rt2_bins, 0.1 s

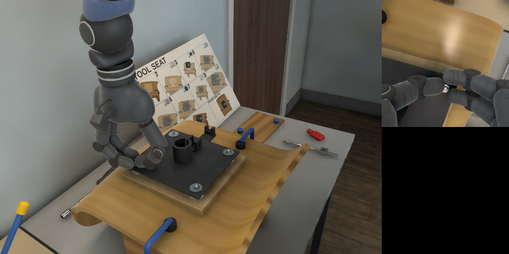R 583 -616 231, -1 0 -100, 78 -62 -1, 0, tips 0 -12 159, 15 6 158, -15 13 161. Base. Camera 601 -107 625, -21 -81 -54, -95 29 -7

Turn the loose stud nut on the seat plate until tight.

0 127 128 128 128 129 142 254 128 126 129 128 128 128 128 131 129 128 128 128
